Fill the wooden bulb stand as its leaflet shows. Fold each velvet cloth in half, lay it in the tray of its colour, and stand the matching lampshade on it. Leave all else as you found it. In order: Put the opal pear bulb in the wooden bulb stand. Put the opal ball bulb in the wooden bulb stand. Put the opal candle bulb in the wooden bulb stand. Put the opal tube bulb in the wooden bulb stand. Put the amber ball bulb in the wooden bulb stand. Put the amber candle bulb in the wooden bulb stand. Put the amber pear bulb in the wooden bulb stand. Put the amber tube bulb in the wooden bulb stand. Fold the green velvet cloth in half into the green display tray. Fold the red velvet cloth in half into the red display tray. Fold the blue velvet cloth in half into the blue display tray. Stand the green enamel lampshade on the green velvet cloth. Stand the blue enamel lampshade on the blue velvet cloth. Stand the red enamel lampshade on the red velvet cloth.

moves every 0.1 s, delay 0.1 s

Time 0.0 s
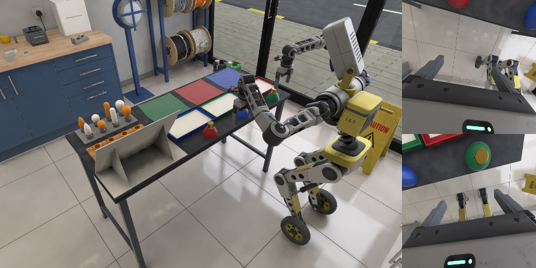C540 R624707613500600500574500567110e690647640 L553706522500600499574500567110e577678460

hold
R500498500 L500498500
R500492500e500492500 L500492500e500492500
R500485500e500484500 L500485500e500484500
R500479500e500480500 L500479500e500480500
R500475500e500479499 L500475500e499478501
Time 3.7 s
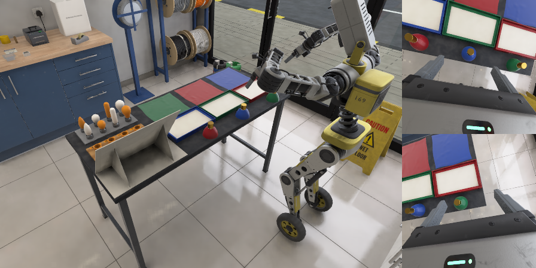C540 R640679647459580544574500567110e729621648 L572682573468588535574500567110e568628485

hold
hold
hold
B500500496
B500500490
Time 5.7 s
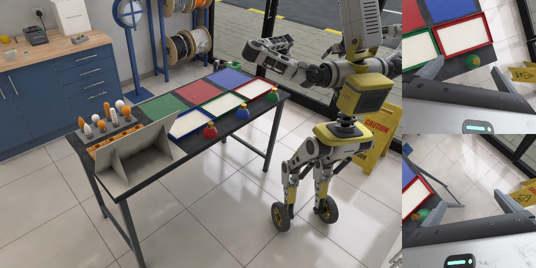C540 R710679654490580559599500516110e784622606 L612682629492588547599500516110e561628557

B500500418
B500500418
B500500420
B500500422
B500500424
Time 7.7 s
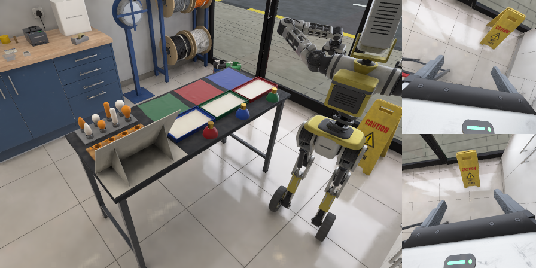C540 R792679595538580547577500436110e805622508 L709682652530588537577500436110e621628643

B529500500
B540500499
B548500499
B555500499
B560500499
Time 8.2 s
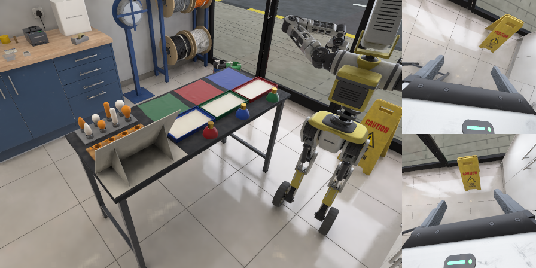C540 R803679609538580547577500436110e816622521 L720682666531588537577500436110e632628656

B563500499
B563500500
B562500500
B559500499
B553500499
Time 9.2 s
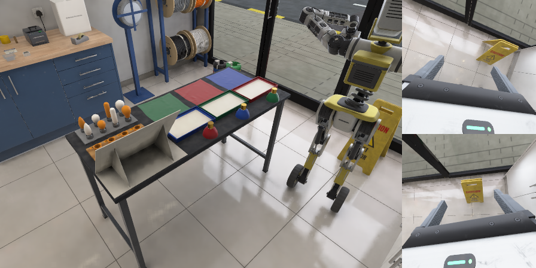C540 R840679654538580546577500436110e853622566 L758682711531588537577500436110e670628702

B509500511
B519500527
R500501503500499500500 L500501502500499500500 B532501543
L500502503 B542502555
B548503563
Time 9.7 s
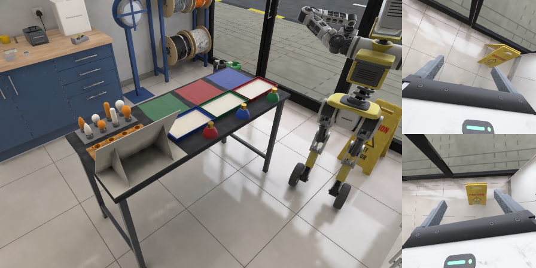C540 R841679668535580550582501442110e861622582 L754682719528588540582500442110e667628704

B549503565
B547503562
B541502555
B533501544
B521501529
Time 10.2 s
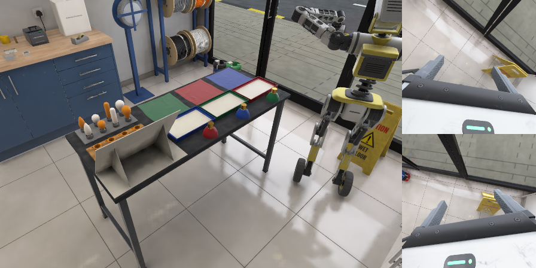C540 R834679713522580556593500463110e874622634 L738682742517588545593500463110e657628706

B509500513
R501499497 L501499498
R501499498 B499500500
B501500502
B504500504
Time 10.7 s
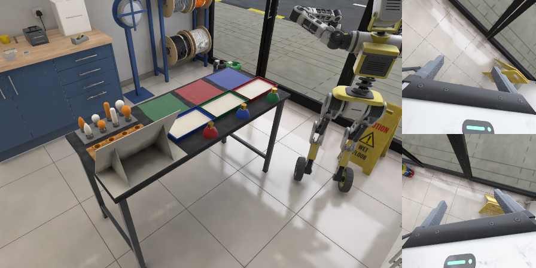C540 R831679722519580557595501469110e875622646 L734682746515588546595500468110e655628706

B505500506
B505500507
B506500508
B507500509
L500500501 B507500509
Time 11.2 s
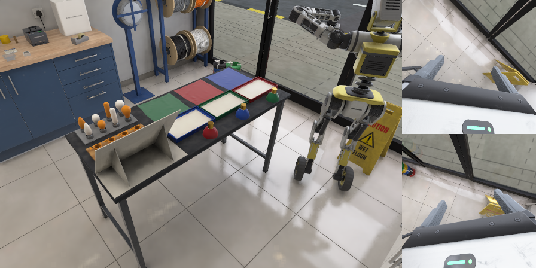C540 R829679727517580558596500471110e875622651 L732682748514588546596500471110e654628706

B508500510
B508500511
R500500500 B509500512
B509500513
B510500513
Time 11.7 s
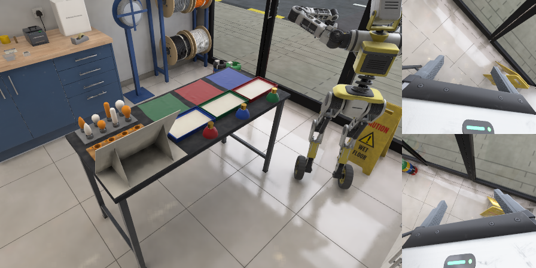C540 R827679734515580559597500475110e876622660 L728682751512588547597500475110e652628707

B510501513
B510501514
B510500514
B511500514
B511500514
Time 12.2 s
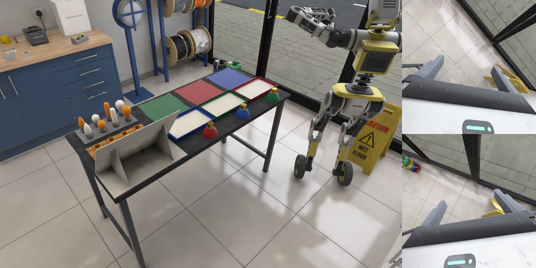C540 R822679743512580559598500480110e875622672 L723682755510588547598500480110e649628706

B510500514
B510500514
B510500513
B510500513
B509500513
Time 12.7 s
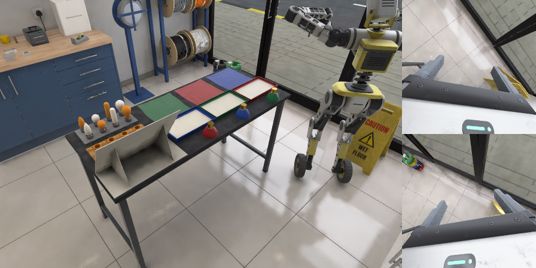C540 R818679752509580560599500485110e875622684 L718682759507588548599500485110e647628706

B509500512
B508500511
L500500500 B508500510
B507500509
B506500508
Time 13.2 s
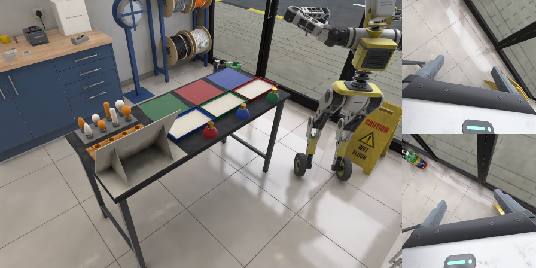C540 R814679760506580560599500490110e873622694 L713682762505588548599500490110e645628706

B505500508
B505500507
B504500505
B503500504
hold
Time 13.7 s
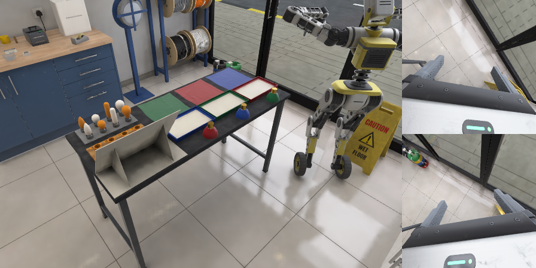C540 R811679764504580560600500493110e872622700 L711682763504588548600500492110e644628706

B501500501
hold
hold
hold
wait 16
B500500505
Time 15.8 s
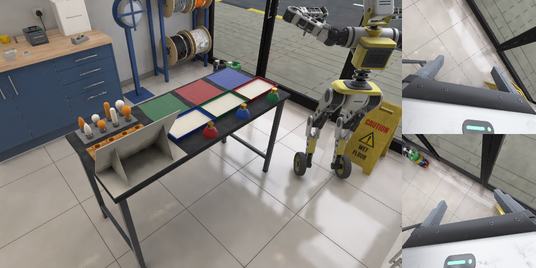C540 R810679765504580560600500493110e872622701 L710682764503588548600500493110e644628706

B500500516
B500500530
R499500500 L499500500 B500500543
B500500553
R499500500 L499500499 B500500561
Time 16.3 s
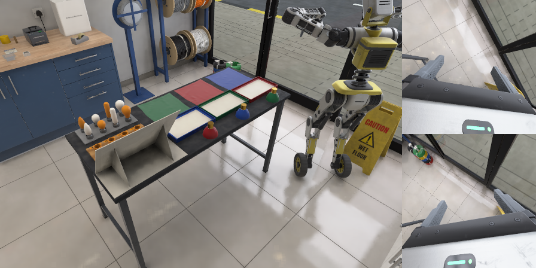C540 R801679769499580560600501502110e868622710 L701682759499588548600500501110e640628695

B500500568
R499500500 B500500572
B500500572
L500500500 B500500571
B500500567
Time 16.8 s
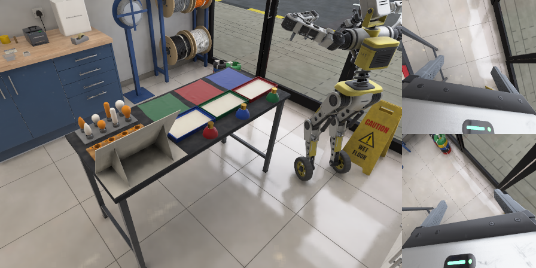C540 R769679775483580558596500527110e849622737 L675682740487588546596500527110e633628662

B500500561
B500500552
B500500541
B500500529
R501500500 L501500501 B500500516
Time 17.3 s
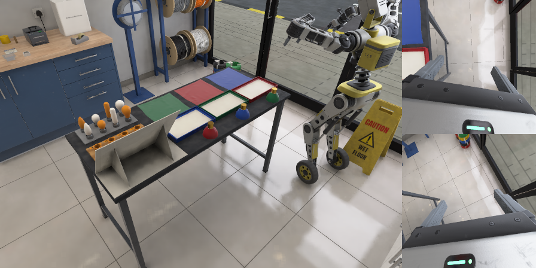C540 R742679774471580553588500548110e829622754 L658682719477588542588500548110e634628634

R502500501 B502500505
B508500500
B518500499
L499501502 B529500500
B538500500
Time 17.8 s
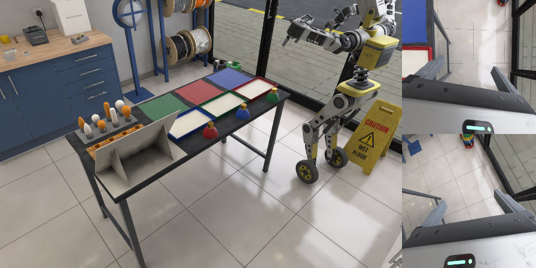C540 R738679777469580552586500550110e824622759 L655682720476588542587500550110e633628635

B546500500
B552500500
B558500500
B562500500
B565500500
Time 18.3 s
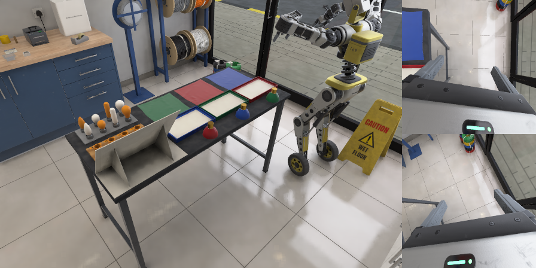C540 R724679800469580552586500550110e811622782 L642682743476588542587500550110e619628658

B566500499
B566500499
B564500500
B560500500
B555500500
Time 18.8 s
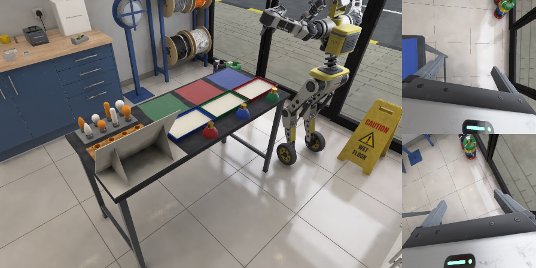C540 R706679832469580552587500550110e793622814 L624682775476588541587500550110e601628690

B548500500
R500499499 B541500500
B533500500
B524500500
B514500500
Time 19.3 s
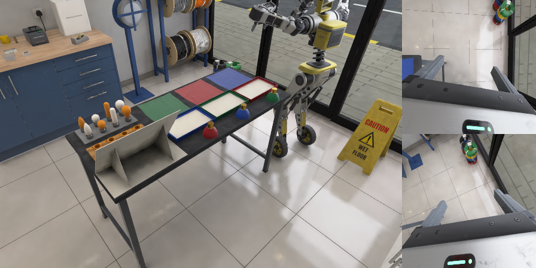C540 R693679854469580552587500550110e780622836 L611682798476588541587500550110e588628712

hold
B505500501
B512500502
B522500504
B531500506
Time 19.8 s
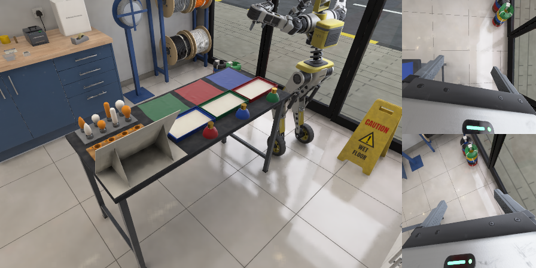C540 R690678859469580552586500550110e777622841 L608682802476588542586500550110e585628717

B538500508
B544500509
B550501510
B555501511
B560501512
